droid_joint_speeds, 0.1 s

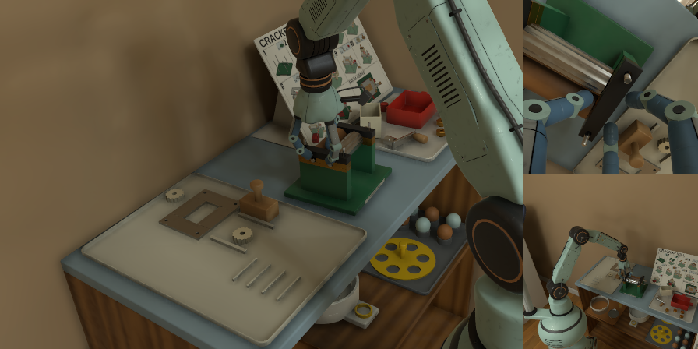R joints 51 26 99 2 46 -123, 303 -417 121, -2 -10 -100, 33 94 -10, 41, tips 0 -31 146, 24 13 146, -23 13 147. Torso joints 279. Base. Camera 113 622 713, 25 -82 -52, -97 -24 -9

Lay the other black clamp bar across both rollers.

[-0.01, -0.14, -0.05, -0.01, 0.19, 0.02, 0.72, 0.000, 0.018, 0.000, 0.000, 0.000, 0.000, 0.000, 0.000, 0.000, 0.000, 0.000, 0.000, 0.00]
